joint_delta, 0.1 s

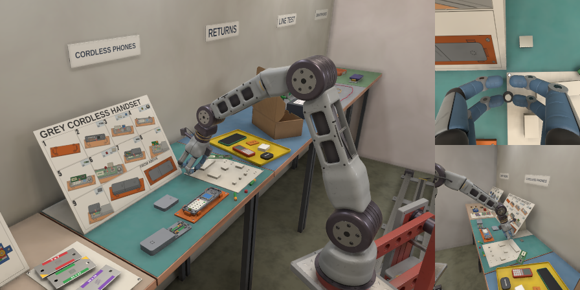R joints 67 19 105 3 34 84, 564 -554 832, 17 -33 -93, -89 -46 0, 9, tips 18 -14 129, 18 11 128, -18 16 130, -18 -14 130. Torso joints 178. Base. Camera 1078 524 1467, -46 -79 -41, -87 50 2

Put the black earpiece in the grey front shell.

R482443543488513527499t500500500i500500500m500496498r500505498 B500500500
